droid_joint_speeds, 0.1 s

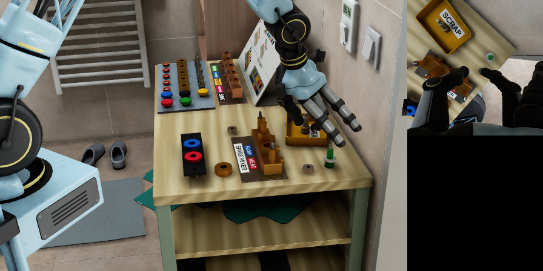R joints 20 33 -8 109 19 23 62, 698 -291 124, 28 -7 -96, -25 -97 0, 25, tips 0 -26 176, 30 125 157, 0 23 178, -30 125 157. Torso joints 485. Camera -374 -780 724, 70 53 -47, 58 -82 -6

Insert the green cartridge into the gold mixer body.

[-0.29, 0.25, -0.45, -0.17, 0.20, -0.14, 0.77, 0.83, 0.000, 0.000, 0.000, 0.000, 0.000, 0.000, 0.000, 0.000, 0.000, 0.000, 0.000, 0.000, 0.000]
